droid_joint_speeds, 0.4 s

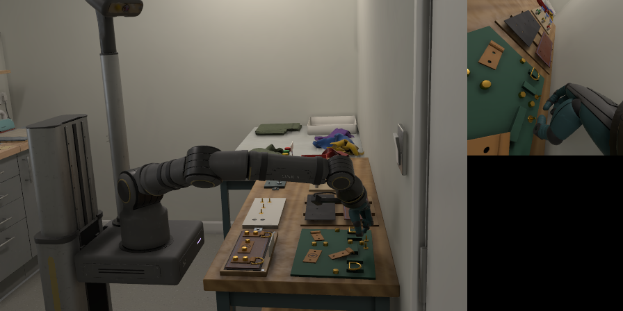R joints 38 68 63 56 -25 57 -73, 642 -11 41, 16 -6 -99, 37 93 0, 5, tips 14 27 91, 15 52 92, 5 36 62. Torso joints 525. Base. Camera 585 -1309 546, -19 96 -22, 98 19 -6

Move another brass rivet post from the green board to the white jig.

[0.00, 0.01, 0.00, -0.01, 0.00, 0.00, -0.01, 0.94, 0.000, 0.000, 0.000, 0.000, 0.000, 0.000, 0.000, 0.000, 0.000, 0.000, 0.000, 0.000, 0.000]
